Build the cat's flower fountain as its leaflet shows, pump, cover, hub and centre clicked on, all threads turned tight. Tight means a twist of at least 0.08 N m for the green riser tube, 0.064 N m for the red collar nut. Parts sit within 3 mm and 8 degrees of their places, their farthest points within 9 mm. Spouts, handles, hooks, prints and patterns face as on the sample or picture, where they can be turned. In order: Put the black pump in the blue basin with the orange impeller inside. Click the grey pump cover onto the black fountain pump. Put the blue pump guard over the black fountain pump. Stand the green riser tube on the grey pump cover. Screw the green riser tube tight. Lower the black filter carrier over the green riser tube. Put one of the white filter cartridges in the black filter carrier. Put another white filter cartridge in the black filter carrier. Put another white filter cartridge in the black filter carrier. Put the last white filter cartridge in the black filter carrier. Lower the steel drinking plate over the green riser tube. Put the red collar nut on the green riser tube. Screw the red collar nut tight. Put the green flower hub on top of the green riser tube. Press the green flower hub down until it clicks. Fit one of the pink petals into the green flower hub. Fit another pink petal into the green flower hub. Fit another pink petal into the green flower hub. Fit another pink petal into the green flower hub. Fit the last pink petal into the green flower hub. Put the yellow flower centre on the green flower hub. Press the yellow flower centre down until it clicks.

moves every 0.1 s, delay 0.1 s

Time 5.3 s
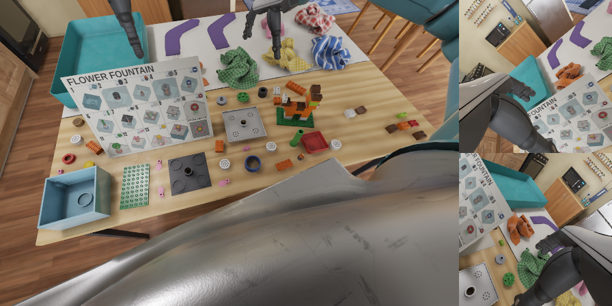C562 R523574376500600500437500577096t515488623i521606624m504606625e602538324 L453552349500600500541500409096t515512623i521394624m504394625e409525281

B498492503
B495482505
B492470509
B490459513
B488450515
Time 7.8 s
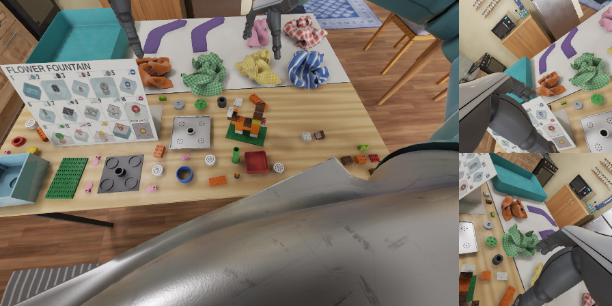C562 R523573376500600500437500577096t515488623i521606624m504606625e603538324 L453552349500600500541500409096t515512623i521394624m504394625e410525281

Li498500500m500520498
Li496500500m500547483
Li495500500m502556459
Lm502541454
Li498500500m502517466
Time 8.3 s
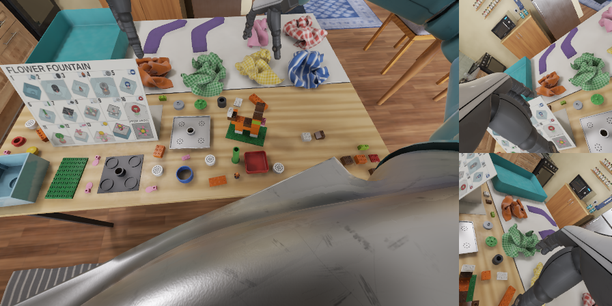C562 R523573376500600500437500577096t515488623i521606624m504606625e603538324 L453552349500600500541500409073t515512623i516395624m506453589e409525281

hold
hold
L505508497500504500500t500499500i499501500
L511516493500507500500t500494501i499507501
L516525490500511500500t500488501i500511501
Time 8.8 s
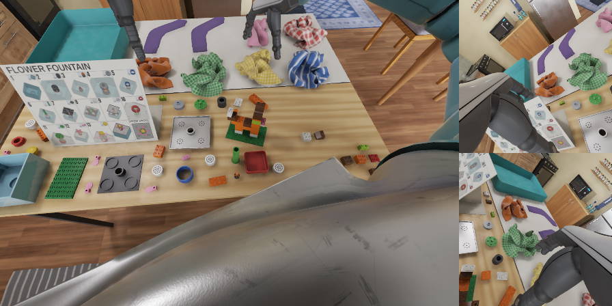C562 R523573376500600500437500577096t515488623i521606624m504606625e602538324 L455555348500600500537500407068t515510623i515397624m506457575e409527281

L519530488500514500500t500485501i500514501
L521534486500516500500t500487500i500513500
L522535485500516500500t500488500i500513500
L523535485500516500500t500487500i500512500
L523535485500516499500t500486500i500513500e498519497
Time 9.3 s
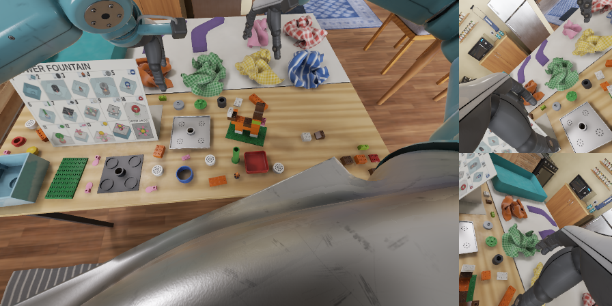C562 R523573376500600500437500577096t515488623i521606624m504606625e603538324 L466573341499600500510501400038t515490624i515418625m506457575e406538279

L523536485499516499500t500488500i500512500
L523535485499517500500t500491500i500512500
L523535485500517500500t500492500i500511500
L523535486500516500500t500491500i500505500
L522536485500516500500t500492500i500505500
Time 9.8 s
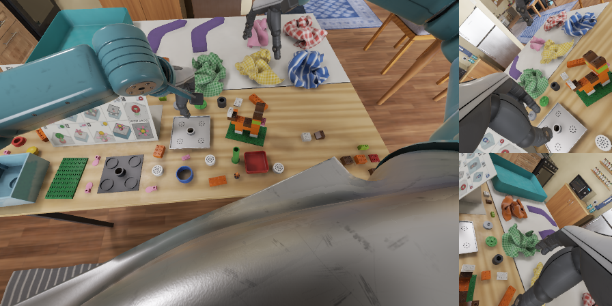C562 R523573376500600500437500577096t515488623i521606624m504606625e602538324 L478592333499600500480500402014t515475624i515435625m506457575e407549278

L523535485500516499500t501490498i502512497m500500498e504516498
L523535485500516499500t500499500i500502500m500499500e505516498
L523535486500516500500t500493498i501507498m500500499
L522535486500516500500t502480493i503517493m500500498
L522535485500516499500t500499500i500501500m500500501
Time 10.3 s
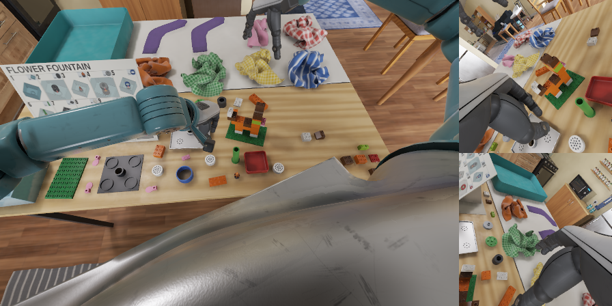C562 R523573376500600500437500577096t515488623i521606624m504606625e602538324 L490610325500600500452500412000t516463622i517446623m506457573e410558277

L523535485500517499500t499507502i498491503m500500501
L523535485500517500500
L522535486500516500500
L523535486500516500500e516512501
L522535486500515500500e517511502
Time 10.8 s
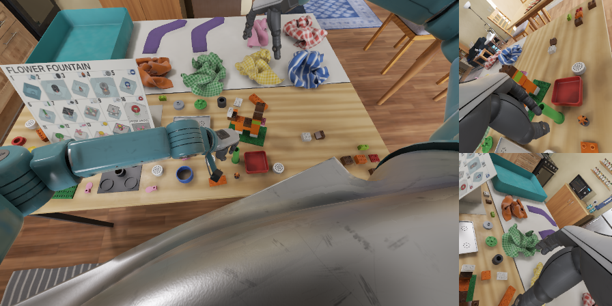C562 R523573376500600500437500577096t515488623i521606624m504606625e602538324 L503629317500600500428500431007t515469624i515438626m506456574e417567277

L519534487500514500500e517511501
L514531490500510500500e514512499
L508524495500506499500
L503514498
hold
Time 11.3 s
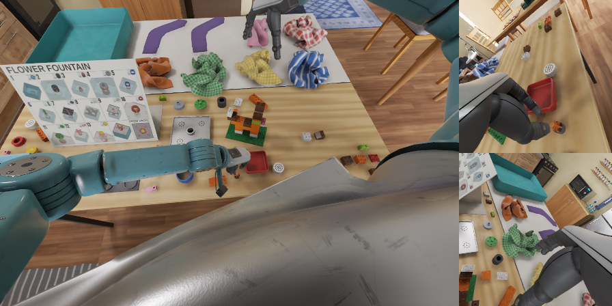C562 R523573376500600500437500577096t515488623i521606624m504606625e602538324 L509643313500600500418500443008t515469624i515438626m506456574e424572276

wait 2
L500500500
L500501500
L500507500
L500513499
L500516499
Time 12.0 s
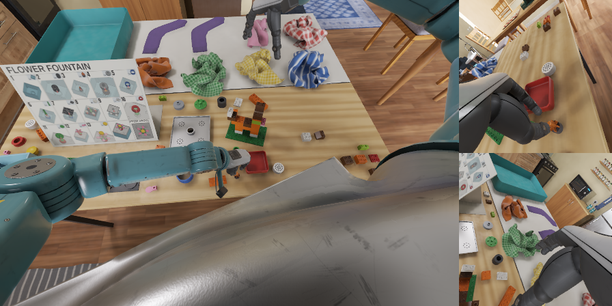C562 R523573376500600500437500577096t515488623i521606624m504606625e602538324 L509646313500600500418500443008t515469624i515438626m506456574e425574275

L500515500
L500510500
hold
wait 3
L499501500t500497500i500504500
Lt500495500i500506500
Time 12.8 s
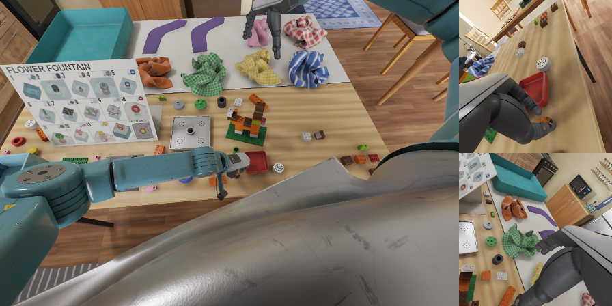C562 R523573376500600500437500577096t515488623i521606624m504606625e602538324 L509650313500600500418500443008t515469624i515438626m506456574e426576274

L500502500t500495500i501506500
Lt500496500i501507500
Lt500496500i501506500
Lt500500499
Lt501496498i501506497m500500499
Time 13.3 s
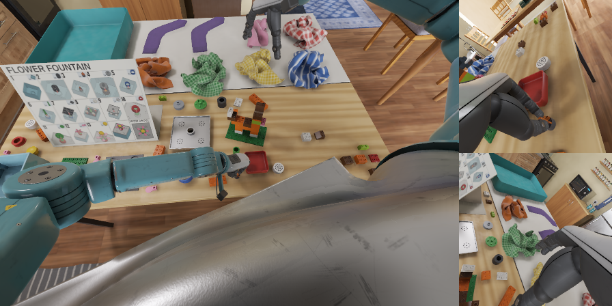C562 R523573376500600500437500577096t515488623i521606624m504606625e602538324 L509650313500600500418500443000t515465625i516445627m506456574e426576274

L500498500t501492497i501509496m500500497
L500489500t501488497i501509496
L500477501m500500497
L500465501m500500497
L500457500t501492497i501508497m500500497e490476511
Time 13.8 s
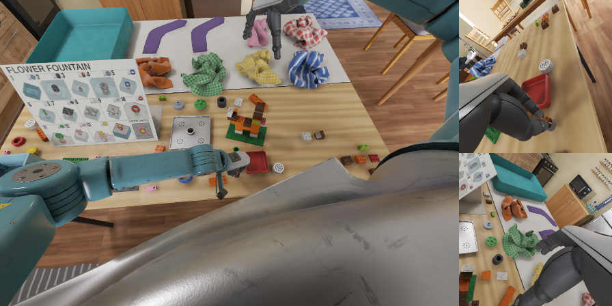C562 R523573376500600500437500577096t515488623i521606624m504606625e602538324 L509644313500600500418500443000t515464624i516446626m506456571e423572276

L500454499t501495498i501505498m500500497
L500455500t501496499m500500497
L500462500t501497499i501504498m500500497
L500471500i501504499
L500484500t500496499m500499500
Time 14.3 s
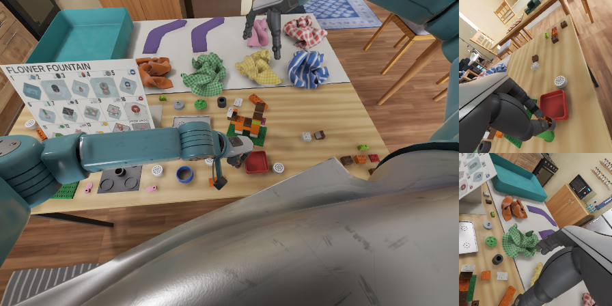C562 R523573376500600500437500577096t515488623i521606624m504606625e603538324 L509622313500600500418500443000t515465624i516445625m506456566e419561280

L500494500
hold
hold
R500501500 L500501500
R500505500e499512501 L500506500e501514498
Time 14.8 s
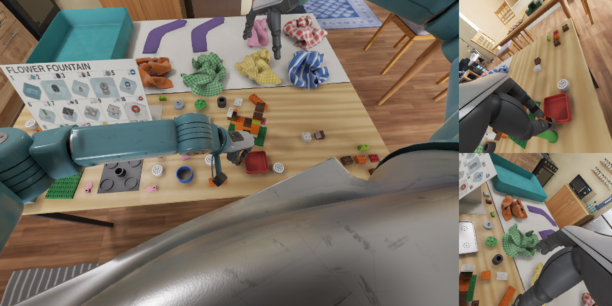C562 R523573376500600500437500577096t515488623i521606624m504606625e603538324 L509619313500600500418500443000t515464624i517445626m506455567e419560281

R500514500e497526502 L500514500e501533494
R500523501e496536503 L500522500e501546491
R499527501e497537502 L500526501e503549490
R500526500e497535502 L500526500e503545492
R500522500e498532502 L500523500e503540494
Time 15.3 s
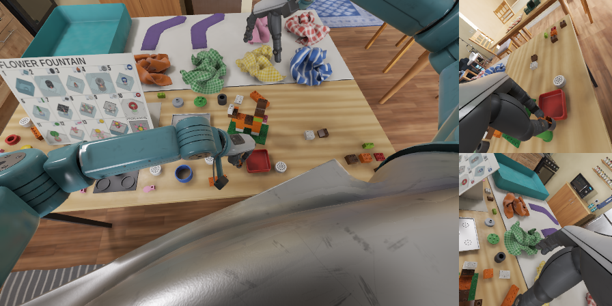C562 R524576374500600500437500577096t515488623i521606624m504606625e602547323 L510621311500600500418500443000t515464624i517445626m506455567e421574274

R500520500e497530503 L500519500e503538495
R500516500e497530504 L500516500e504537496
R500509499e496525504 L500509500e504531496
Re497514502 Lt501496499m500501500e504517496
hold
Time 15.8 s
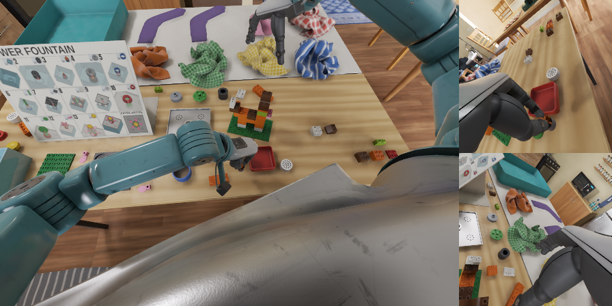C562 R525573371500600500437500577096t515488623i521606624m504606625e602550322 L511619308500600500418500443000t515464624i517445626m506455567e423580269

hold
R500501500 L500502500500500501500
hold
L500500500
Ri501500500
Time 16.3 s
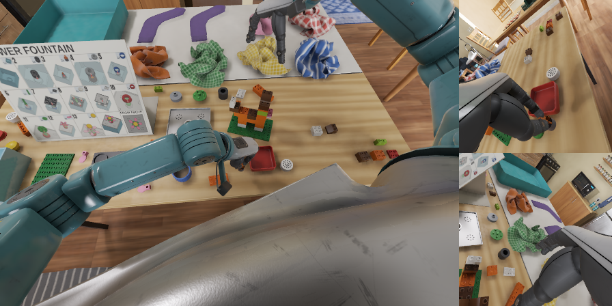C562 R525573371500600500437500577096t515488623i521606624m504606625e602550322 L511619308499600500418500443000t515464624i517445626m506456567e424580269

Ri502500500m501500500
Rm502500500
Ri502500500m502500500
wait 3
R499502501i500498501
R493510506t500505501i500491501m500494500
R485519513500501500500t500511501i500486501m500488500
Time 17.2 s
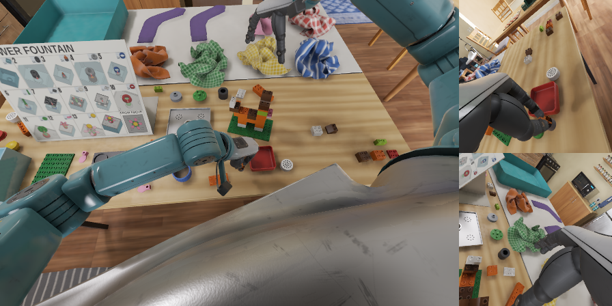C562 R525574372500600500437500578096t515488623i524604625m506606625e601551323 L511619308499600500418500443000t515464624i517445626m506456567e424580270

R476528520500502500500t500512501i500488500m500488500
R471535525500502500500t500513500i500490499m500488500
R469538527500502500500t500512500i500489500m500488500
R469539527501503500500t500512500i500490500m500488500
R468538527501503500500t500506500i500494500m500490500
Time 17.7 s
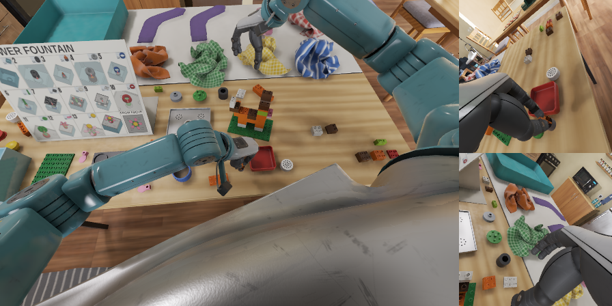C562 R511590383500600499439501579064t515506624i524584625m506587625e585561329 L511619308499600500418499443000t515464624i517445626m506456567e424580269

R468538527501502500500t500504500i500497500m500495500
R470537526501502500500t500504500m500497500
R473538524501502500500t500511499i500494500m500495499
R482541516t500501500i500499500m500499500
R492543507t500499500
